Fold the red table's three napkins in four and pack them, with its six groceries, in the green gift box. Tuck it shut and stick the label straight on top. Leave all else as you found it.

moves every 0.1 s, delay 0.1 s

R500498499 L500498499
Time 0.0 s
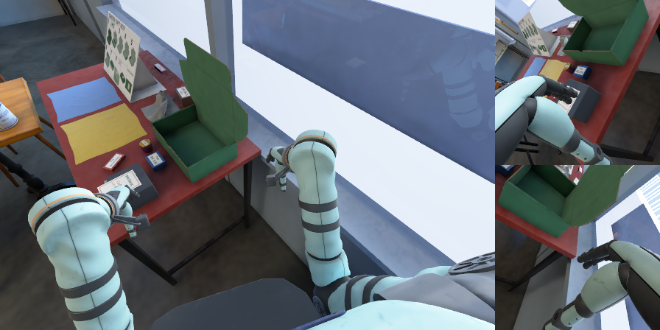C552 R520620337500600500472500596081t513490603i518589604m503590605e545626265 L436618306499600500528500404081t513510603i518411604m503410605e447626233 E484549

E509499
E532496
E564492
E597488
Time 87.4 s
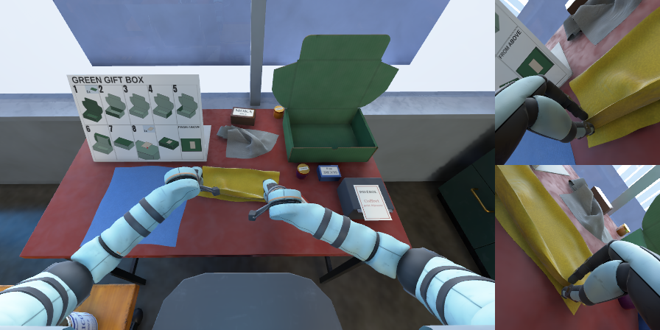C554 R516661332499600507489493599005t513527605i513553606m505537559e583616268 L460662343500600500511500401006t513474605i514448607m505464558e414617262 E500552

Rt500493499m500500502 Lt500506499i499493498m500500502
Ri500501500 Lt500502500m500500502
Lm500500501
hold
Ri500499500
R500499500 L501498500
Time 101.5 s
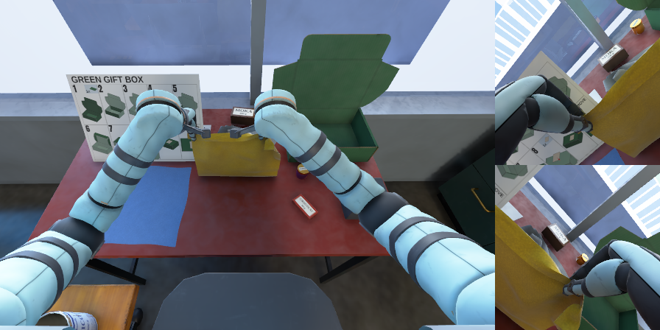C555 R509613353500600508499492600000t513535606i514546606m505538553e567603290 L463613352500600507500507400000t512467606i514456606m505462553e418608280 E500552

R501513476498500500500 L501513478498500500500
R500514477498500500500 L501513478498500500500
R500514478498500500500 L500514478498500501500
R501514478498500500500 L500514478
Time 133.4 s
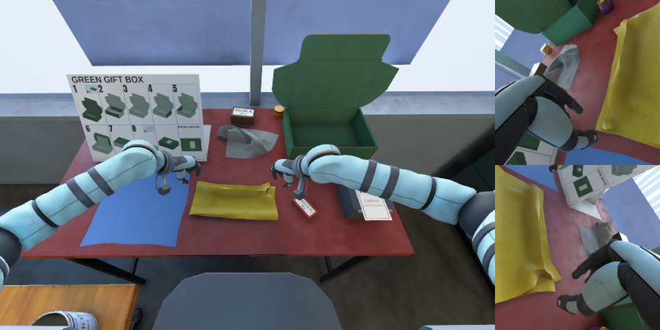C555 R525647338500600499433500574017t513519604i513560605m505536563e603589284 L455648342500600501430500429017t512481604i512440605m506464562e391596272 E500552

hold
R498500495500503500500t500503500i500498500 L500499495500497500500t501497500i501504500
R497501491500507500500t501507499i501494499m500500498 L501500490500494500500t501493499i501508499m500500498
R495502486501511500500t500502500i500498500m500500499 L502501485500490501500t500499500i500501500m499500500
R494503483501514499500t500499500i500501500m500501500 L502502482500487500500t500501500
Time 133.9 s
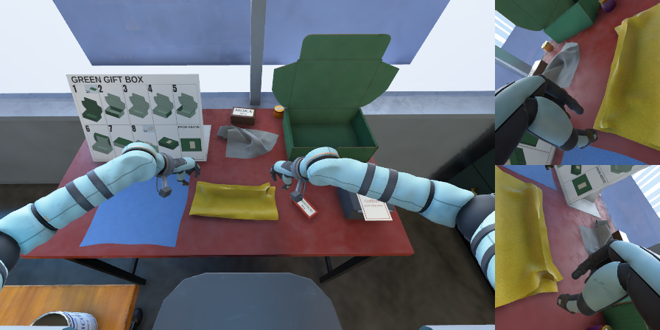C555 R524647336499600499437500578014t513521604i513558605m505536562e603591283 L455649340500600500433500426013t513479604i513443605m506464562e390597269 E500552

R494504482500515499500m500500501 L502503482500486500500m500500501
R494505483500515500500i500501500 L503504483499485500500
R495506484500515500500 L503504484500485500500
R496506485500515500500 L502504485500486500500
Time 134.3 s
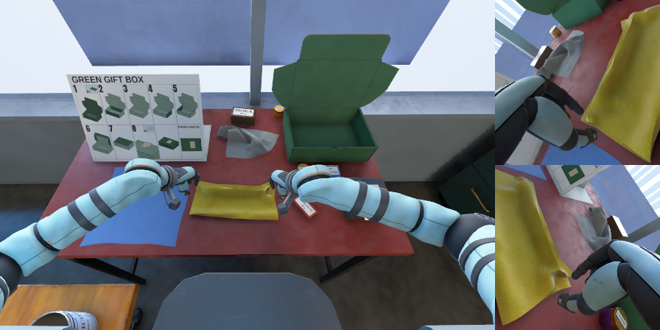C554 R522650330500600500456500590015t513520604i513559605m505537562e600600277 L456650333500600499450499413014t513479604i513442605m505464562e392603262 E500552

R496506485501515500500 L502505485500486500500
R496506485501515500500 L502506486500487500500
R496508485500515499500 L502507486500488501500
R497510486500515499500e483517484 L502508487500488501500
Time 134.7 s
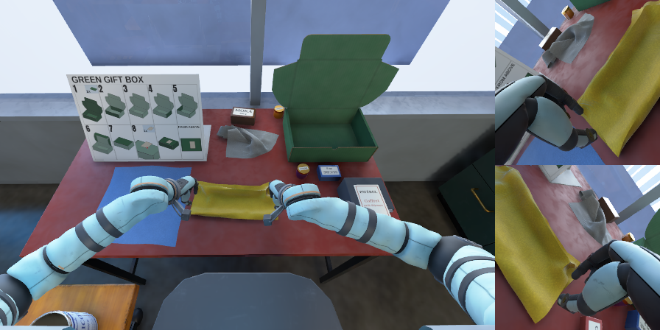C554 R520653323499600500477500597015t513520604i513558605m505536562e594609270 L457653327500600500470500405014t513480604i513442605m506464562e396610254 E500552

R498510488500515500500e484515485 L502509489500488500500
R498510490500515500500e484514485 L502510490500488500500
R499510493500511500500 L501510493500491501500
R499510496500506500500 L501509497500495500500
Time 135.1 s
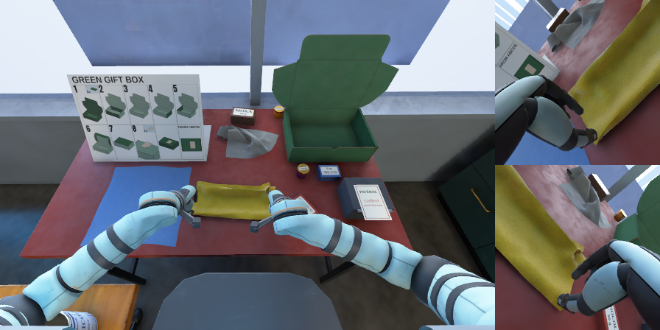C554 R519658319500600500501500600015t513520604i513558605m505536562e587616263 L458658322500600500488500401014t513480604i513442605m506464562e402616247 E500552

R500510498500503500500 L501509498500498500500
R501509499 L500509499
R500507499 L500507499
R500504499 L500504499
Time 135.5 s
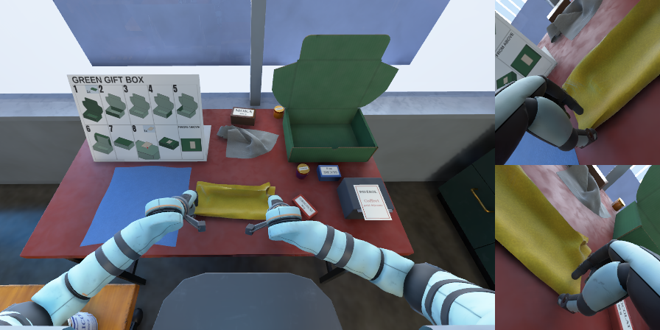C554 R519662318500600500507500600015t513520604i513558605m505536562e585618261 L458662322500600499493499400014t513480604i513442605m506464562e404617246 E500552

R500501499
L501499499
hold
hold
Rt500503500i500498500 Lt500497500i500503500
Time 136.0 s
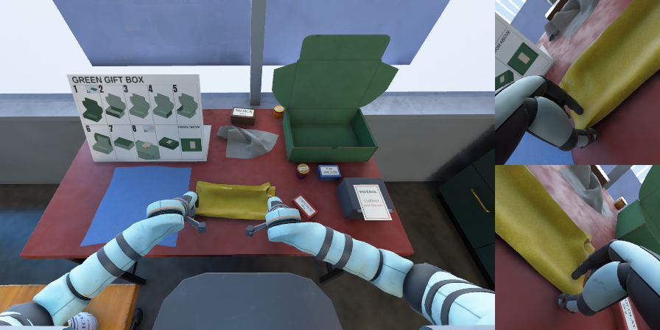C554 R518664318500600500507500600015t513520604i513558605m505536562e585618261 L458664322500600500493500400014t513480604i513442605m506464562e404618246 E500552

Rt500505500i500496500 Lt500495500i500505500
Li500505500
Rt500504500i500496500 Lt500496500i500506500
Rt500504500i500496500 Lt500497500i501506500
Rt500504500i500496500 Lt500497500i501506500
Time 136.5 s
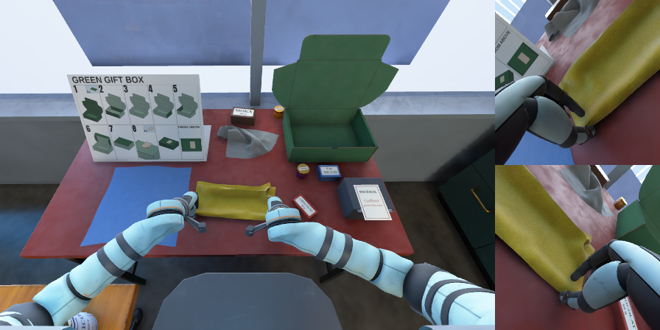C554 R519664318500600500507500600009t513525604i513555605m505536562e585618261 L458664322500600500493500400007t513475604i513446606m506464562e404618245 E500552

Rt500504500i500495500 Lt500496500i501506500
Rt499504500i500495500 Lt500496500i501506500
Rt500504500i501495500 Lt500496500i501506499
Rt500505500i501495500 Lt500496500i501506499
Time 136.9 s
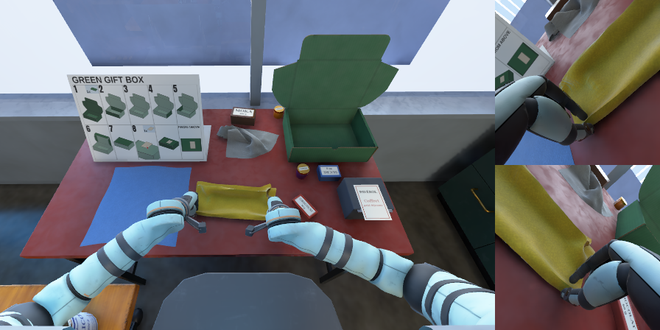C554 R519664318500600500507500600003t513529605i513551606m505536562e585618261 L458664322500600500493500400000t513471604i514453606m506464562e404618246 E500552

Rt500505500i501494500 Lt499496500i500505499
Rt500506500i500494500 Lt499496500i500504499
Rt500507500i501492499 Lt500494500i501505499
Rt500508499i501491498 Lt500493500
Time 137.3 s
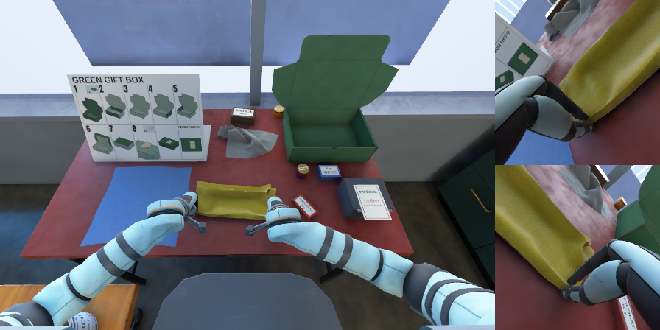C554 R518664318500600500507500600000t512531605i514547607m505536562e585618261 L458664322500600500493500400000t513469605i514457606m506464562e404618246 E500552

Rt501509499 Lt500495499i500503499
Rt501508497i501492497 Lt501491497i501508497m500500499
Rt502513495i502489496m500500497 Lt501487495i501512495m500500497
Rt501515495i502487495 Li502511496
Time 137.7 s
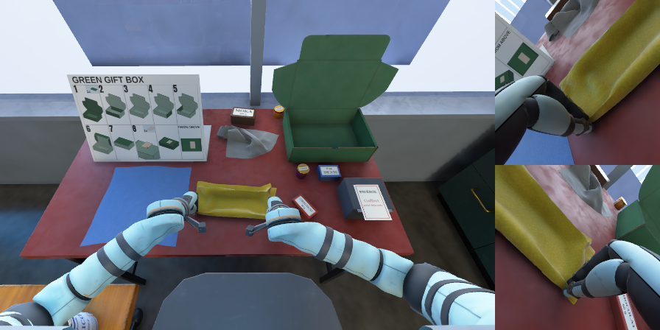C554 R518664318500600500507500600000t512533606i514544606m505536562e585618261 L458664322500600500493500400000t512469606i514458605m506464562e404618246 E500552

Lt501485496i502510496m500500497
Rt501516496m500500497 Li502510496m500500497
hold
Rm500500497 Lm500500497
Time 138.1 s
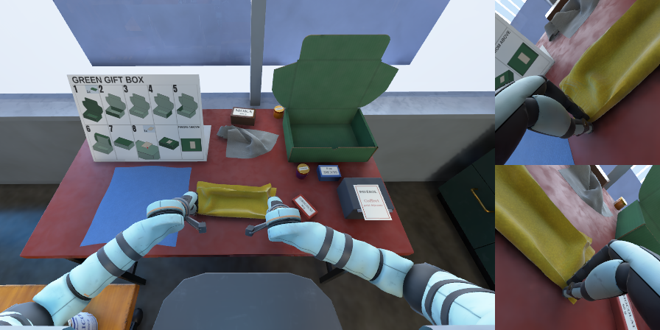C554 R518664318500600500507500600000t512533606i514544606m505537559e585618261 L458664322500600500493500400000t512468606i515458605m506464558e404618246 E500552

Rm500500497
L500498500m500500497
R501494501m500500498 L500494501
R500488503m500500498 L500488502
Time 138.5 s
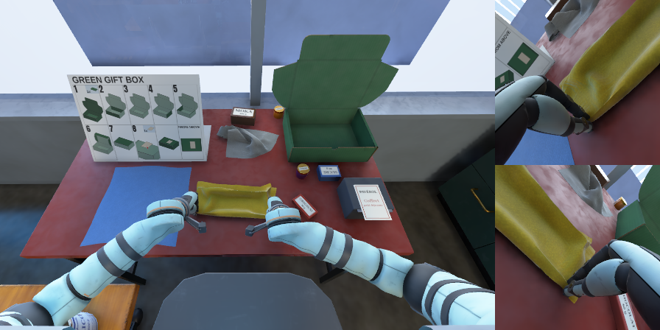C554 R518664318500600500507500600000t512534606i514545606m505537556e585618261 L458664322500600500493500400000t513468606i516458605m506464556e404618246 E500552

R500483505 L501482504m500499499
R500479506m500501498 L501479506m500499499
R500477508e498497509 L501478507
R500478510501499499500 L500478508500499500500m500499499
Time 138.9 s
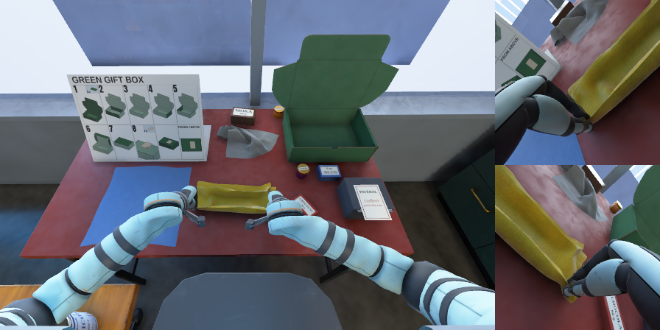C554 R518658320500600500506500600000t512534606i514545606m505537554e584618262 L458658324500600500493500400000t513468606i516458605m506463554e404617248 E500552

R501479512 L500479510500498500500
R501480513500499500500 L501480512
R500480514500498500500 L502480513500499500500
R500480515 L501480514500498500500
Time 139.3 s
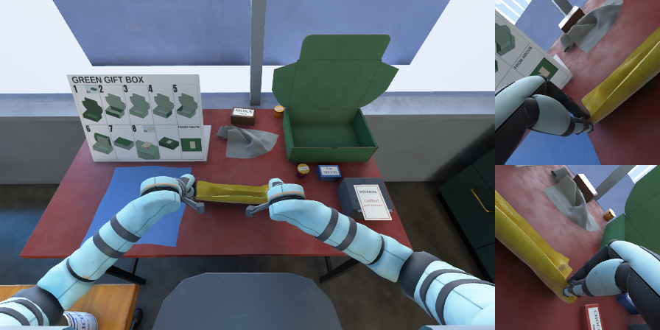C554 R519649325500600500505500600000t512534606i514545606m505538553e583616267 L458649328500600499494499400000t513468606i516458605m506462553e406617253 E500552

R500481516500499500500 L500481515
R500482517500498500500e499491516 L500482515501498500500
R500482518e500490517 L500483516
R501483518500499500500 L501483517500499500500
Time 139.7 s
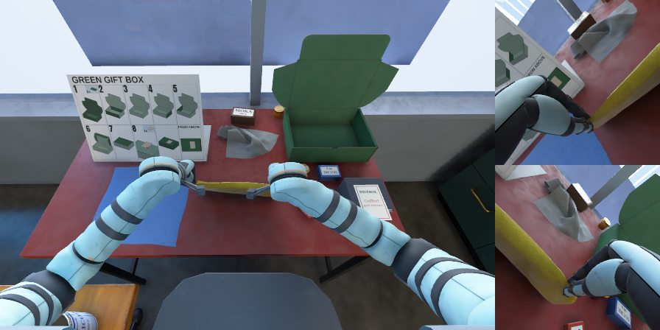C554 R518641333501600500502500600000t512534606i514545606m505538553e581613273 L459641335500600500497500400000t513468606i516458605m506462553e409616259 E500552

R501484518500498500500 L501484517500498501500e505493520
R500485518 L500485517e504493519
R500486518 L500485516
R500487518 L500487516
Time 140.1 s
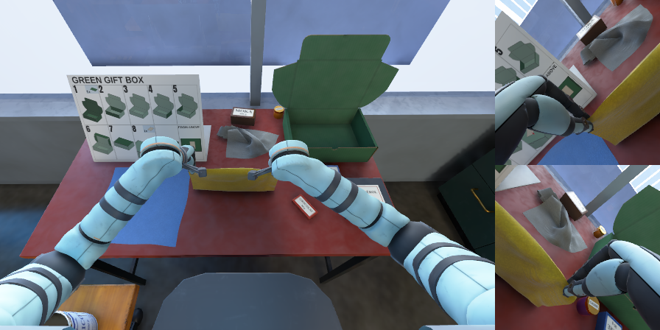C554 R519635341501600500500500600000t512534606i514545606m505538553e580609280 L459635343499600500499500400000t513468606i516458605m506462553e411614267 E500552

R500487519 L501488517
R501488520 L500488518
R501489521 L500489518
R501490521 L500490517
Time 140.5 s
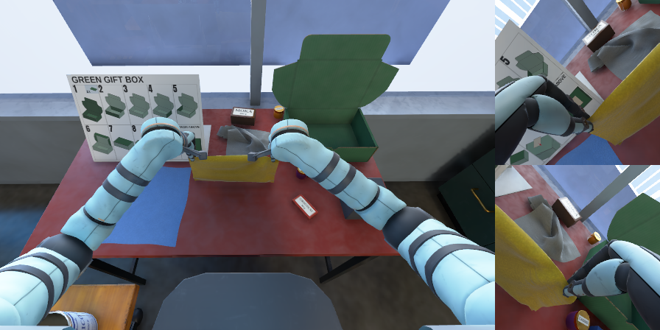C555 R519630350501600500500500600000t512534606i514545606m505538553e578605285 L459630351499600499499499400000t513468606i516458605m506462553e413610274 E500552

R501492517 L501492514
R500494511501499501500 L501494510
R500496505
R501497500501500500500 L500498500
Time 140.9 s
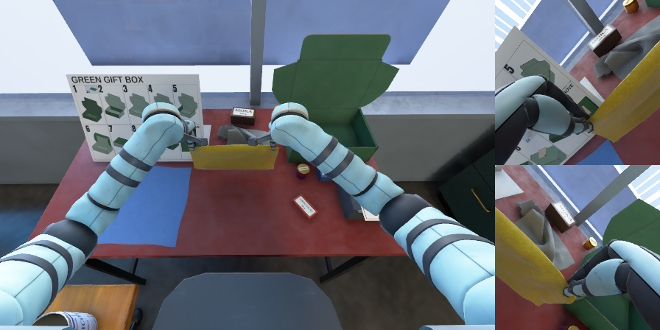C555 R519627358500600500500500600000t512534606i514545606m505538553e576601290 L459627358499600500499500400000t513468606i516458605m506462553e415607279 E500552

hold
hold
hold
hold
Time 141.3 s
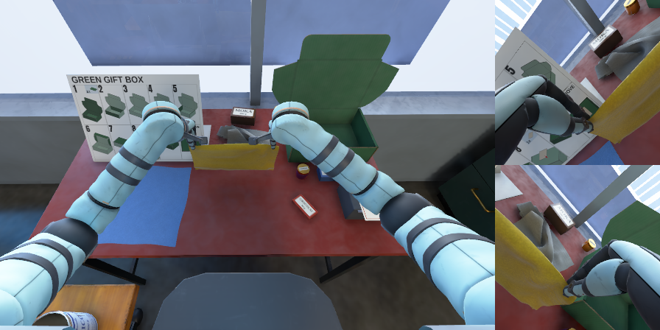C555 R519626358500600501499499600000t512534606i514545606m505538553e576601290 L459627358499600500499500400000t513468606i516458605m506462553e415607280 E500552

hold
hold
R500499499
R500503498 L500502498
R500507497 L500507496
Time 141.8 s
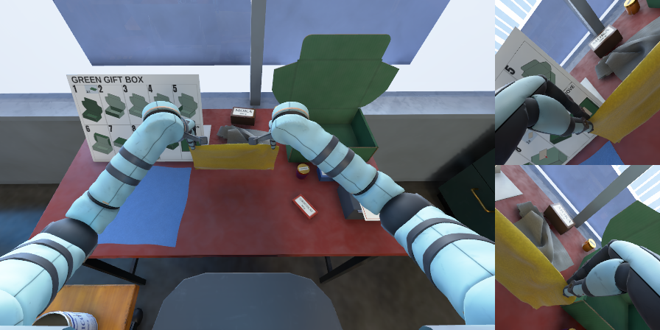C555 R519627358500600501500499600000t512534606i514545606m505538553e576601290 L459627358499600500499500400000t513468606i516458605m506462553e415607280 E500552

R500512495e503502497 L500512494
R500515492 L501515492
R501514489502500500500 L501514490502499499500
R501513487504500500500 L500513488504499499500
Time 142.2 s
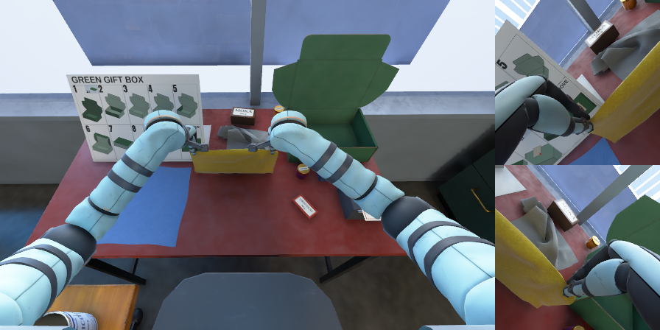C555 R519631357500600501500499600000t512534606i514545606m505538553e577603288 L459631357499600500499500400000t513468606i516458605m506462553e414609277 E500552

R501512485505500500500 L500512485505500500500
R500511483505500500500 L500511483506500500500
R500511483506500500500 L500510482506500500500
R500511483506500500500 L500511482506500500500
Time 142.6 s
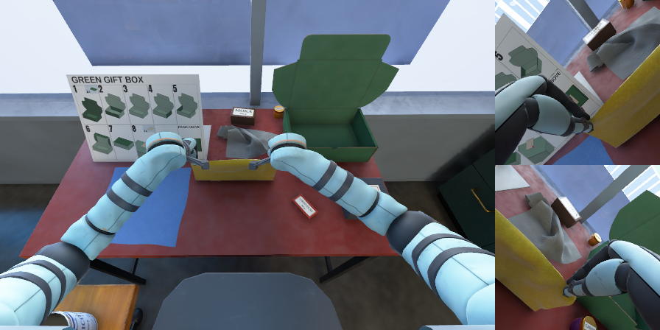C555 R519638351500600508500492600000t512534606i514545606m505538553e580607282 L459638351500600507500507400000t513468606i516458605m506462553e412613269 E500552

R500512483506500500500 L500511483506500500500
R500512483506500500500 L500511484506500500500e492504481
R500511484506500500500 L500512484506500500500e492503481
R501511484506500500500 L500512484506500500500e494504480
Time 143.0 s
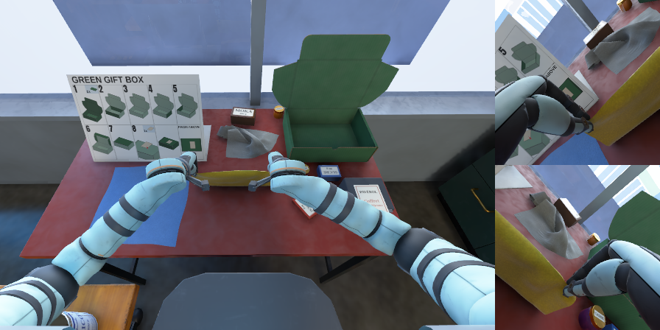C554 R519644344500599517500483599000t512534606i514545606m505538553e583611275 L459644344500599516500516401000t513468606i516458605m506462553e408616259 E500552

R501512483507500500500 L500511484507500500500e495504480
R500512484507500500500 L500511484507500500500
R500512484506500500500 L500512483506500500500
R501512484506500500500e505504488 L500512484506500500500
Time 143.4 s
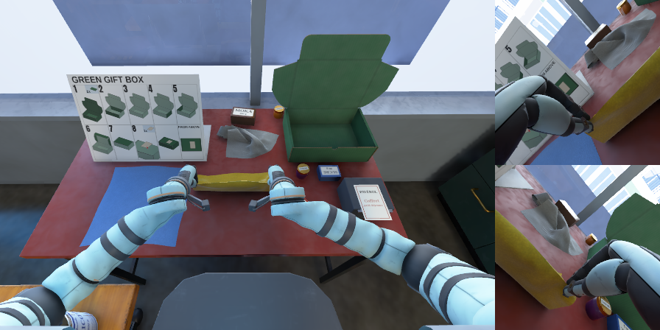C554 R519649338500596527500473596000t512534606i514545606m505538553e585615268 L459649337500597526500526403000t513468606i516458605m506462553e406618250 E500552

R501512484507500500500e505503488 L500512484507500500500
R500512484506500501500 L500512484507500500500
R500512483506500500500 L500512483506500500500
R500512483506500500500 L500512483506500500500
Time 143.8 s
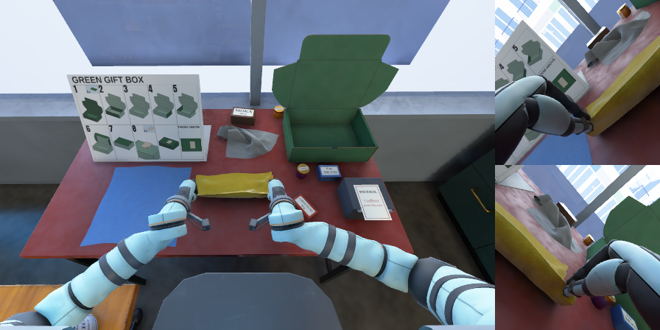C554 R519655331500593536500464593000t512534606i514544606m505538553e587617262 L459655331500593536500536407000t513468606i516458605m506462553e405619241 E500552

R500511484506500500500 L500511484506499501500
R500511484506500500500 L500511484506500500500e501501484
R501509487505500500500 L500509487505500500500e499500487
R501506491503500500500 L500506491503500500500
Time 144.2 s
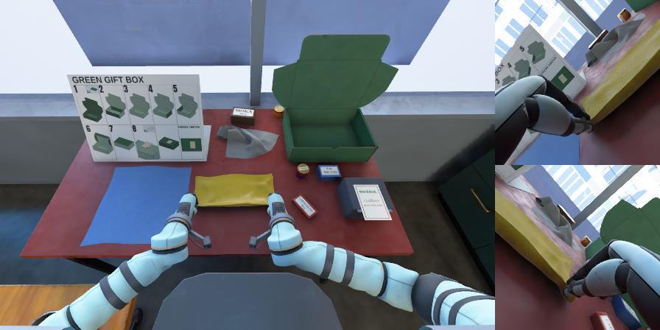C554 R519661325500590544500456590000t512534606i514544606m505538553e587619256 L459660324500590544500544410000t513468606i516458605m506462553e406620233 E500552

R500502495 L500502495502500500500
hold
hold
hold
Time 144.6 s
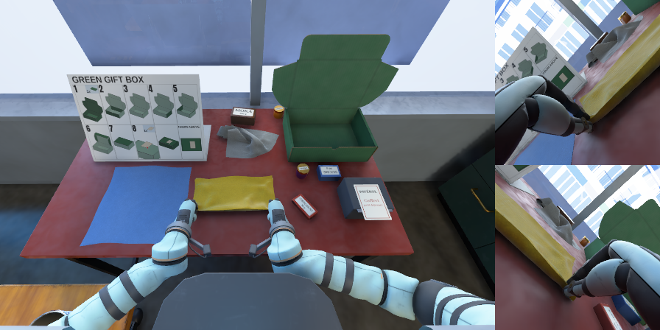C554 R519662322500588547500453588000t512534606i514544606m505538553e587619254 L458662322500588547500547412000t513468606i516458605m506462553e406620230 E500552

R500498500501500500500
hold
R501499499
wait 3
Rt501508497i501493497m500500502 Lt501492497i500505498m500501502
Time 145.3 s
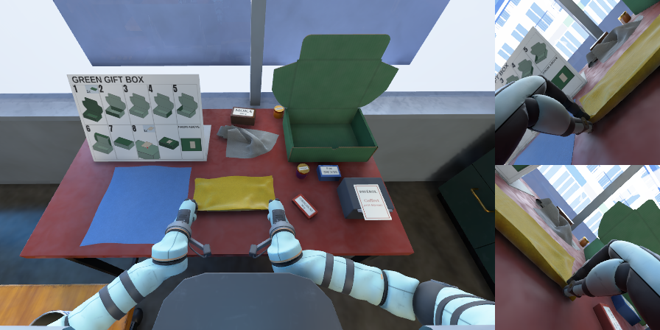C554 R519662322500588547500453588000t512534606i514544606m505538553e587619254 L458662322500588547500547412000t513468606i516458605m506462553e406620230 E500552

R500498499t501496499i500505500m500500505 Lt500503498i498493500m500502506
Rt501489498i499514500m500498507 Lt500510499i497483501m500500507
Rt501487498i499514499 Lt500511499i497484500m500500508
Rm500500502
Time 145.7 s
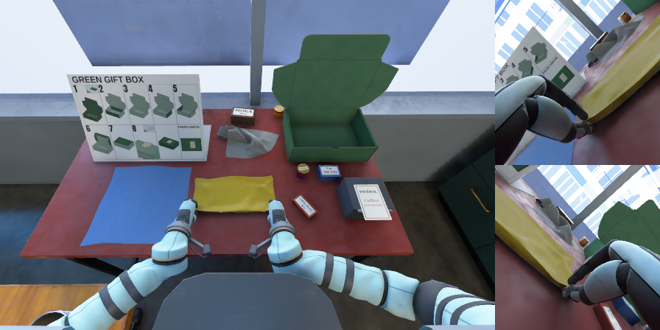C554 R519662322500588547500453588002t513529605i513551606m505536558e587619254 L458662322500588547500547412004t513473605i514449606m506463558e406620230 E500552

Rt500494500i499504500m500500502 Lt500504499i499496499
Rt500498500m500500502 Lt500501500
Rm500500502
Ri500499500m500500502 L500498499
R500498499 L500497498
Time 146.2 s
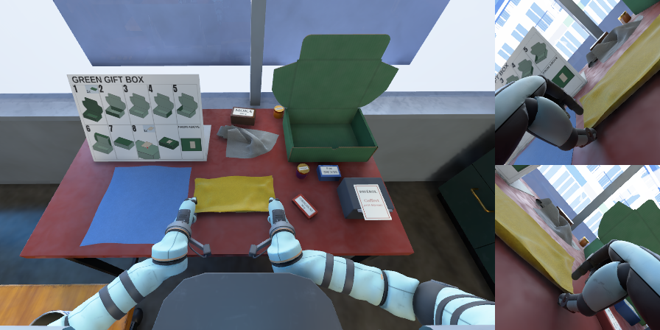C554 R519662322500588547500453588014t513521604i512558606m505536561e587619254 L458662322500588547500547412014t512479605i513442605m506463562e406620230 E500552

R500497498
L501497499
Rm500501500 L501497499
R500498499
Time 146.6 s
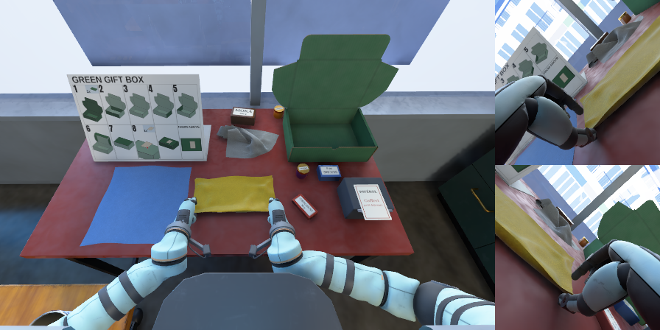C554 R519662322500588547500453588014t513521604i512558605m505536562e588619254 L458662322500588547500547412014t512479605i513442605m506463562e406620230 E500552

L500499499
hold
hold
R501488498498500500500t500497500i500503500e504497502 L500490497498500500500
R501478496496499500500t500492500i500509500e506496502 L500480496496500500500
